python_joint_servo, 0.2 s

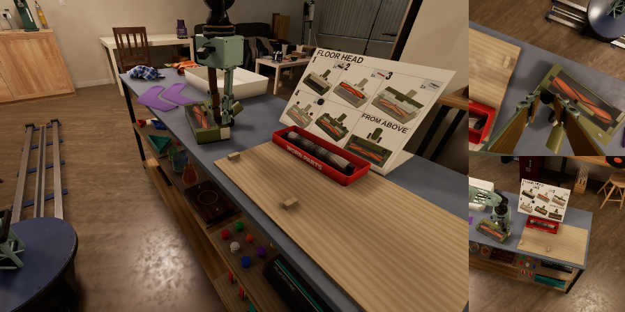R joints 23 53 86 0 41 -37, 847 -354 82, 0 0 -100, -23 97 0, 37. Torso joints 143. Base. Camera 486 -966 391, 47 68 -56, 83 -56 1
arm.servo_j([0.408, 0.928, 1.496, -0.002, 0.715, -0.641])
arm.gripper.move(0.037)
torso.move(0.143)
base.move(0.000, 0.000, 0.000)

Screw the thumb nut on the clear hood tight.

arm.servo_j([0.409, 0.927, 1.497, -0.001, 0.714, -0.983])
